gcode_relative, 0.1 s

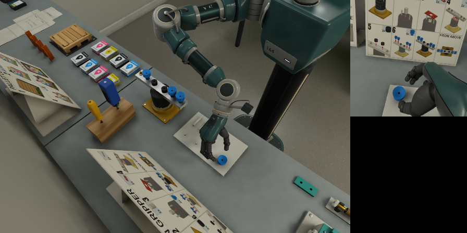R 456 130 67, 0 48 -88, 100 -3 -2, 47, tips 15 16 124, 24 77 126, 6 78 126, -10 40 66, -21 39 60. Base. Camera 731 334 765, -28 -50 -82, -83 56 -6

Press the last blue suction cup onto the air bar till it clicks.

G91 G1 X-0.9 Y4.6 Z-7.9 A0.1 B-0.3 C0.1 S46.4
